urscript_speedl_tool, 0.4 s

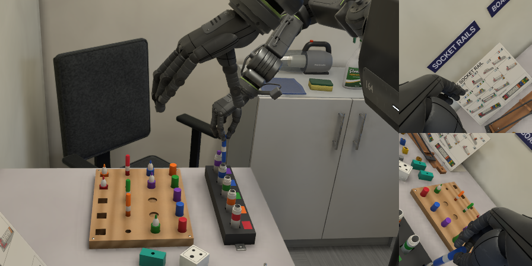R 105 545 1125, 0 100 -1, -91 -1 -42, 5, tips 13 31 104, 21 47 106, 5 50 106, -8 34 54, -18 33 49. L 18 233 578, 0 100 0, 99 0 13, 81, tips 13 10 103, 18 -89 104, 3 -90 105, -11 -90 102, -24 -88 86. Base. Camera 720, 3 43 90, 100 -7 0

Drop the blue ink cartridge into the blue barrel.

speedl(in_tool([-0.003, -0.003, 0.002, 0.00, -0.02, 0.02]), a=5) # right
rq_move(255) # right
set_thumb([0.000, 0.000, 0.000]) # right
set_index([0.000, 0.000, 0.000]) # right
set_middle([0.000, 0.000, 0.000]) # right
set_ring([0.000, 0.000, 0.000]) # right
set_little([0.000, 0.000, 0.000]) # right
speedl(in_tool([0.000, -0.001, 0.001, 0.00, 0.00, 0.00]), a=5) # left
rq_move(0) # left
set_thumb([0.000, 0.000, 0.000]) # left
set_index([0.000, 0.000, 0.000]) # left
set_middle([0.000, 0.000, 0.000]) # left
set_ring([0.000, 0.000, 0.000]) # left
set_little([0.000, 0.000, 0.000]) # left
set_base([0.000, 0.000, 0.000])
